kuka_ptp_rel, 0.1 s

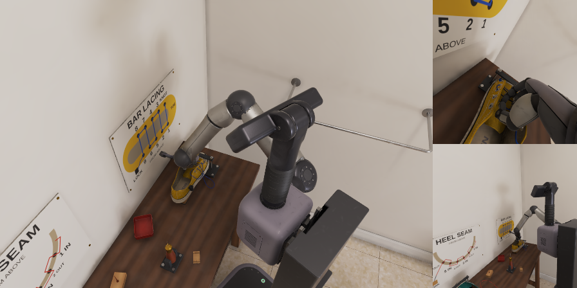R joints 131 0 31 106 99 58 -16, 496 -60 104, 21 13 -97, 29 -96 -7, 0, tips 15 33 91, 16 44 92, 6 38 52, -8 36 47. Torso joints 745. Base. Camera -161 426 1098, 48 -49 -73, -71 -71 0

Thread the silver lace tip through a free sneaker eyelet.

PTP_REL {A1 0.32, A2 0.36, A3 -0.61, A4 1.20, A5 -2.72, A6 -2.04, A7 3.46}
GRIP(0.4)
